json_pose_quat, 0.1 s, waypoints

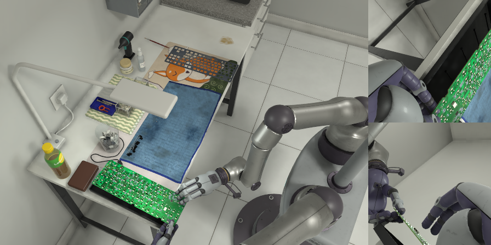R 424 363 53, 53 71 -47, 10 50 86, 29, tips 16 28 137, 24 74 138, 6 73 137, -14 74 134. L 420 463 50, 18 -98 3, -50 -7 86, 0, tips 16 -43 136, 23 -60 138, 6 -54 134, -12 -55 134. Camera 177 759 1193, 31 -49 -81, -85 -53 0
{"right": {"position": [0.424, 0.363, 0.053], "rotation": [0.216, 0.179, 0.838, 0.467], "gripper": 0.029, "thumb": [0.016, 0.028, 0.137], "index": [0.024, 0.074, 0.138], "middle": [0.006, 0.073, 0.137], "ring": [-0.014, 0.074, 0.134]}, "left": {"position": [0.420, 0.463, 0.050], "rotation": [0.673, 0.686, -0.120, 0.250], "gripper": 0.000, "thumb": [0.016, -0.043, 0.136], "index": [0.023, -0.060, 0.138], "middle": [0.006, -0.054, 0.134], "ring": [-0.012, -0.055, 0.134]}}

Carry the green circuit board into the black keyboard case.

{"right": {"position": [0.423, 0.367, 0.053], "rotation": [0.220, 0.177, 0.836, 0.470], "thumb": [0.017, 0.028, 0.136], "middle": [0.005, 0.074, 0.137]}, "left": {"rotation": [0.673, 0.685, -0.122, 0.252], "thumb": [0.013, -0.059, 0.130], "index": [0.021, -0.042, 0.130], "middle": [0.005, -0.055, 0.134]}}
